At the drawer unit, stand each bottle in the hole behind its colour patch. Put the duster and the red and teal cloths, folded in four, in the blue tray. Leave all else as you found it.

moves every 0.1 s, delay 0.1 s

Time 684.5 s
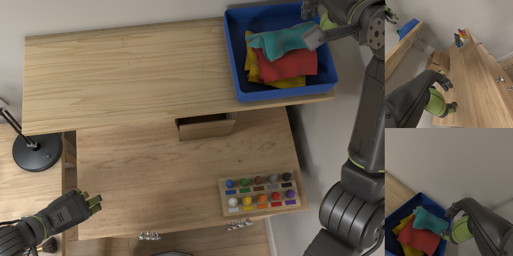C571 R554633347498599517483483597029t515525625i523568626m506570625r490540566l478539560e565641262 L431723271501596529411514457035t515478625i524428625m506428625r490460566l479461559e349682201

R493516498494502499500t500501500i500499500m500499500r500500501l501500500
R493516498494502499500t500504500i500498500m500498500r500500499
R493516499494502499500t500508498i500497499m500496499r500500498l500500498
R494516499495501499500t501512497i500494499m500494499r500500497
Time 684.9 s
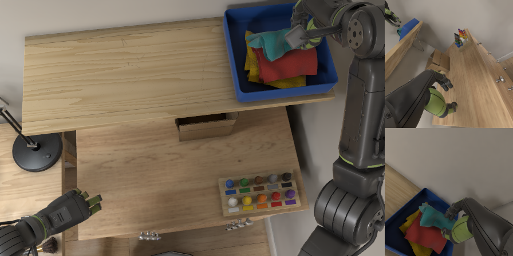C571 R551641347500600508486492599023t515529624i523566625m506568625r490540565l479539559e564644263 L431723271501596529411514457035t515478625i524428625m506428625r490460566l479461559e349682201

R496515498497501500500t500496501i500502501m500500501r500500501l500500501
R499514498l500500502
R500512498
R500510498
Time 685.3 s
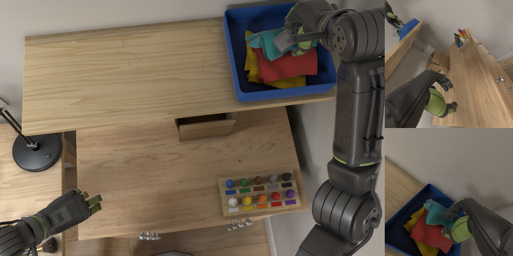C571 R550648347500600504487496599023t515528624i523566626m506567625r490540566l479539559e565647264 L431723271501596529411514457035t515478625i524428625m506428625r490460566l479461559e349682201

R499506498
R499503499
R499500499
hold
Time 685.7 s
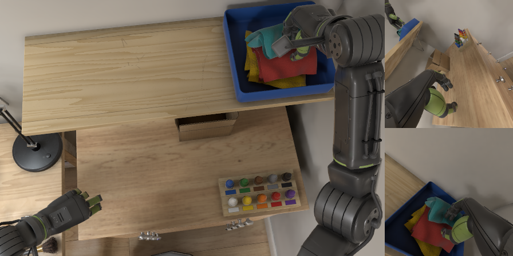C571 R550650347500600504487496599025t515527625i523567626m506567626r490540566l479539560e567650264 L431723271501596529411514457035t515478625i524428625m506428625r490460566l479461559e349682201

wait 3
R500500498
R499501498499500500500
R499503499
R499504499499500500500
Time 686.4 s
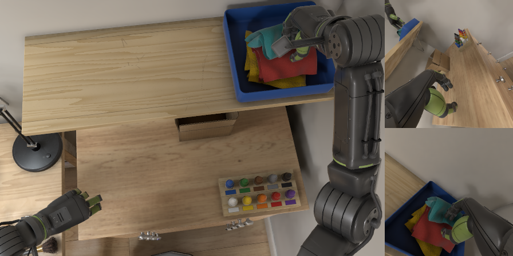C571 R550651347500600503487497599025t515527625i523567626m506567626r490540566l479539560e567651264 L431723271501596529411514457035t515478625i524428625m506428625r490460566l479461559e349682201

R500505499499500500500
R500506499498500500500
R500505499
R499504499
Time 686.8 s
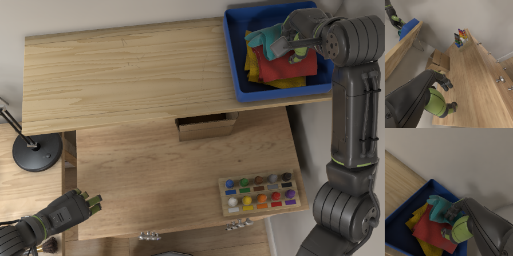C571 R550654347500600501487499599025t515527625i523567626m506567626r490540566l479539560e567652264 L431723271501596529411514457035t515478625i524428625m506428625r490460566l479461559e349682201

R499502499499500500500
R500501499
hold
hold
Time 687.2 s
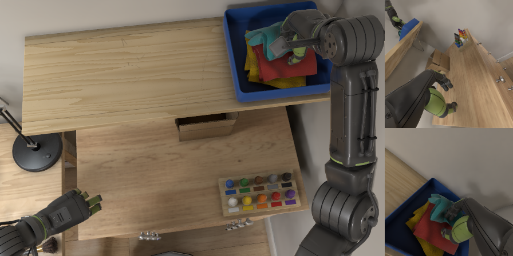C571 R550655347500600500487500599025t515527625i523567626m506567626r490540566l479539560e566652265 L431723271501596529411514457035t515478625i524428625m506428625r490460566l479461559e349682201

hold
Ri501500500
R499500498502500500500i501500499m500500499
R499501498505499500500
R500501497507499500500
R500501496508500501500
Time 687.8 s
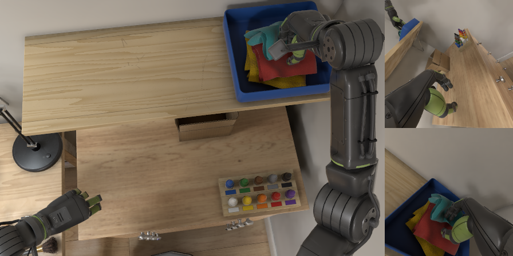C571 R550656347500600503487497599025t515527625i524567625m506567625r490540566l479539560e568654264 L431723271501596529411514457035t515478625i524428625m506428625r490460566l479461559e349682201

R499500497507500501500
Ri499500501m500500501
R499499498
hold
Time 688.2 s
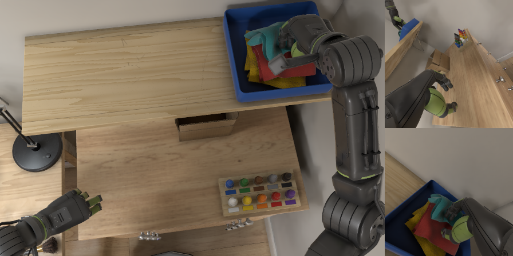C571 R550656347499599512486488598025t515527625i524567625m506567625r490540566l479539560e573658262 L431723271501596529411514457035t515478625i524428625m506428625r490460566l479461559e349682201

hold
hold
hold
hold
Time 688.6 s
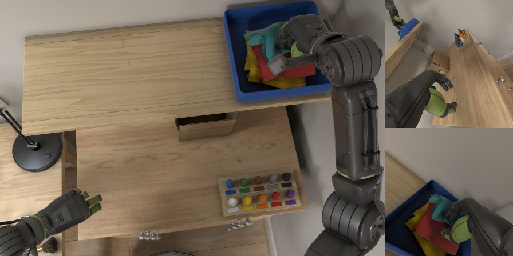C571 R550656347499599512486488598025t515527625i523567626m506567625r490540566l479539560e573658262 L431723271501596529411514457035t515478625i524428625m506428625r490460566l479461559e349682201

R499499500t500506500i500494500m500494500
R499499501
R499498501t500505500i500493500m500494500
R499498501t500505500i500493500m500494500
R499498501t500505500i500493500m500494500
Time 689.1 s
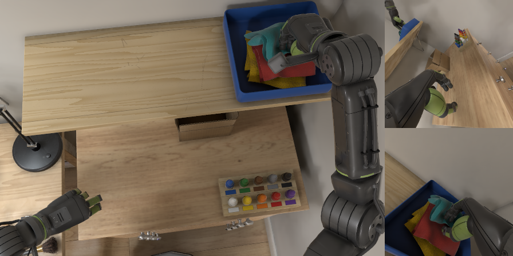C571 R550656348499599512486488598014t515532625i523561626m506561626r490540566l479539560e572658262 L431723271501596529411514457035t515478625i524428625m506428625r490460566l479461559e349682201

R499499501t500505500i500493500m500494500
R499499501t500505499i500493499m500494499
R499499501t500505499i500492498m500494499
Rt500505500m500494500
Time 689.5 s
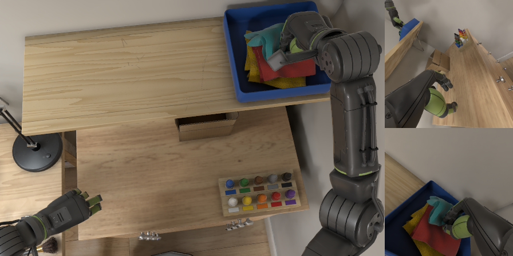C571 R549656349499599512486488598001t515538625i524553626m506554626r490540566l479539560e571658263 L431723271501596529411514457035t515478625i524428625m506428625r490460566l479461559e349682201

Rm500495500
Rt500507499m500495499
Rt500508499m500496499
Rt500506499i499500500m500497499
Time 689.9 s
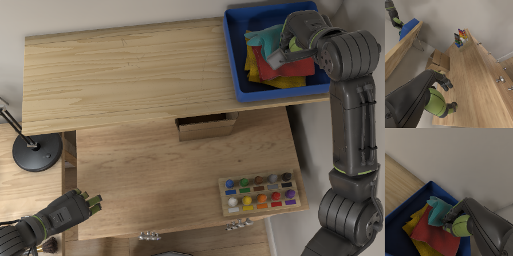C571 R549656349499599512486488598000t515539625i524549625m507550626r490540566l479539560e571657263 L431723271501596529411514457035t515478625i524428625m506428625r490460566l479461559e349682201

Rt500509497i499497499m499494497r500500499l500500499
Rt501514494i498494498m498491495r500500497l500500497
Rt501517494i498493498m498490495l501500497
Rr500500497
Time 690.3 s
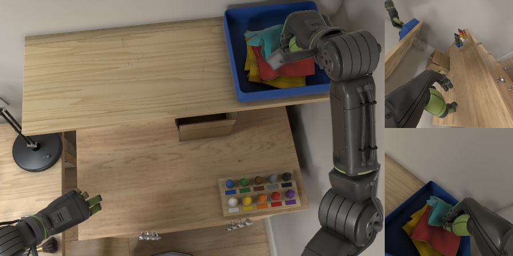C571 R549656349499599512486488598000t515542625i524548625m507550627r490540564l478539558e571657263 L431723271501596529411514457035t515478625i524428625m506428625r490460566l479461559e349682201

Rr500500497l501501498
Rt502512495l501501498
Rr500500497l500500498
R500498498l500500498
R500496498r500501497l500500498
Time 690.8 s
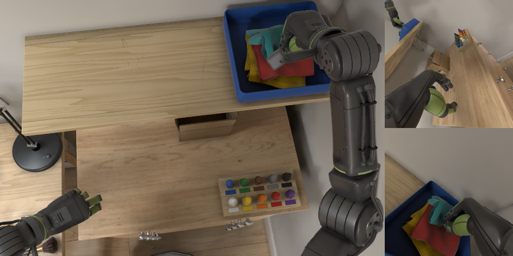C571 R549656349499599512486488598000t515545624i525549625m505548626r490540560l479540555e571657263 L431723271501596529411514457035t515478625i524428625m506428625r490460566l479461559e349682201

R500493498l500501498
R499490497l500501498
R499487496r500501499
R500485495501497500500l500501499
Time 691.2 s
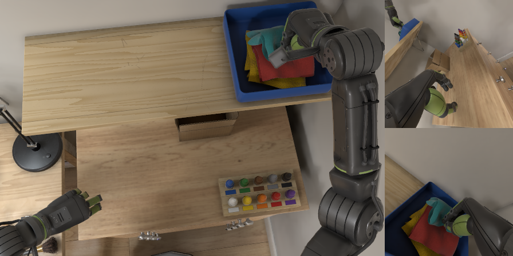C571 R550654349499599512486488598000t515545624i525549625m505547626r490541557l478541552e570656263 L431723271501596529411514457035t515478625i524428625m506428625r490460566l479461559e349682201

R501485494502495500500r499501499
R502485494503494500500r499501499
R503486494503494499500r500501499
R502488495502495499500r500501499
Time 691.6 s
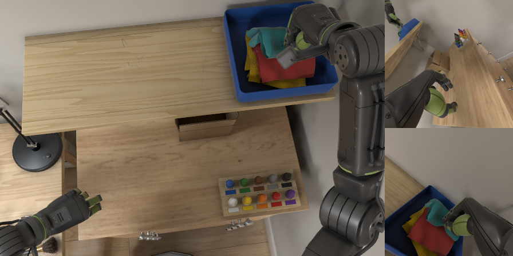C571 R550648347498599514480485597000t515545624i525549625m505547626r490542556l478542551e570654263 L431723271501596529411514457035t515478625i524428625m506428625r490460566l479461559e349682201

R501491496501496500500
R500493497501497500500
R500495497501498500500t500499501i499500500m501503500r500500502l501499502
Rr500498505l501498504
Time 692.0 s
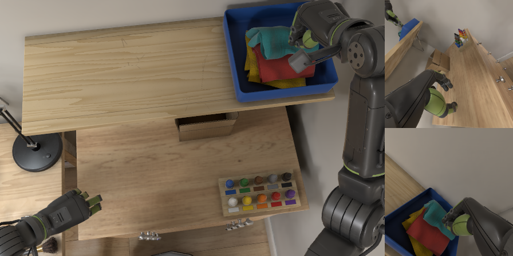C571 R551644346498599517474483595000t515545624i525549625m505547626r490543556l478542551e570652262 L431723271501596529411514457035t515478625i524428625m506428625r490460566l479461559e349682201

Rm501503499r500498506l501498505
Ri499499499r500499506l500499505
Rt499499499l500499504
Rr500500503
